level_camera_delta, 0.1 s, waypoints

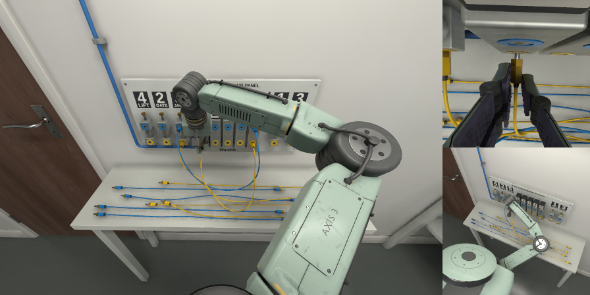R -72 374 488, 1 95 32, 100 -1 1, 11. Base. Head 0 38. Camera 559, 0 61 79, 100 0 0

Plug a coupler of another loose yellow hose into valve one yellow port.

R501497509492499501491 B501500500 E498500
